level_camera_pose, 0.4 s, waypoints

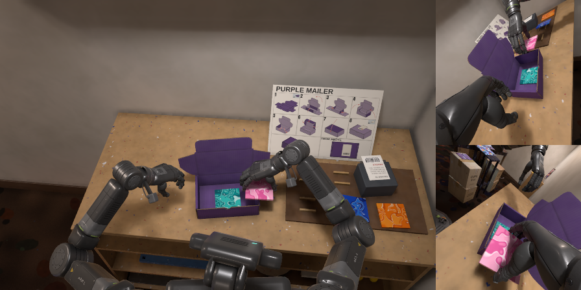R 93 1116 705, -4 100 -1, -100 -4 6, 94, tips 15 -10 124, 21 99 125, 4 99 125, -12 100 121, -27 92 108. L -207 1068 677, 7 100 6, -79 9 -61, 37, tips 15 -21 125, 21 -72 125, 4 -73 125, -12 -73 122, -28 -75 109. Base. Camera 1241, -4 77 63, 100 5 0
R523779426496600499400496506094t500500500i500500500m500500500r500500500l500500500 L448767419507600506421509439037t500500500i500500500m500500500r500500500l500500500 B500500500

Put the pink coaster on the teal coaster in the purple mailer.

R498781430497600500400497495079t500518504i500491501m500494500r501497501l500502499 L448767419507600506421509439036
